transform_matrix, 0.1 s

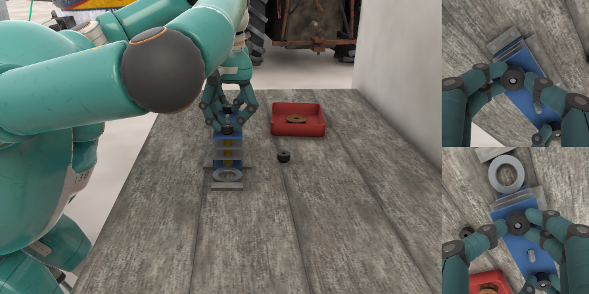R 454 -47 97, 0 4 -100, -96 29 2, 17, tips 0 -16 144, 12 18 147, -12 16 146. L 452 72 95, -2 -4 -100, 81 -59 1, 15, tips 0 16 145, 12 -16 146, -12 -16 146. Base. Camera 476 -784 385, -5 91 -42, 100 4 -2
right matrix: -0.287 -0.958 -0.005 0.454 -0.957 0.287 0.041 -0.047 -0.038 0.016 -0.999 0.097; gripper: 0.017; thumb: 0.000 -0.016 0.144; index: 0.012 0.018 0.147; middle: -0.012 0.016 0.146
left matrix: 0.593 0.805 -0.016 0.452 0.804 -0.593 -0.036 0.072 -0.038 0.008 -0.999 0.095; gripper: 0.015; thumb: 0.000 0.016 0.145; index: 0.012 -0.016 0.146; middle: -0.012 -0.016 0.146
base: 0.000 0.000 0.000

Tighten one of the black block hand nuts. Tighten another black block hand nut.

right matrix: -0.291 -0.957 -0.005 0.454 -0.956 0.290 0.041 -0.047 -0.038 0.016 -0.999 0.098; gripper: 0.018; thumb: 0.000 -0.018 0.144; index: 0.012 0.020 0.147; middle: -0.012 0.018 0.146
left matrix: 0.600 0.800 -0.010 0.452 0.799 -0.600 -0.042 0.072 -0.040 0.017 -0.999 0.097; gripper: 0.016; thumb: 0.000 0.018 0.145; index: 0.012 -0.018 0.146; middle: -0.012 -0.018 0.146
